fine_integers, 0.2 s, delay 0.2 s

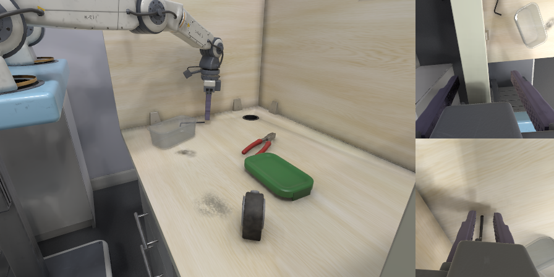R 797 109 32, -7 3 -100, -42 -91 0, 26. L 574 204 363, 0 0 -100, 0 -100 0, 80. Camera 419 -707 340, 38 83 -41, 90 -43 -2
79736,10860,3223,-30502,6697,1251,2650,57395,20437,36331,-31415,7,6,8000

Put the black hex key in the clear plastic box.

77231,12271,3277,-30213,6638,2695,2650,57387,20431,36347,-31415,8,2,8000
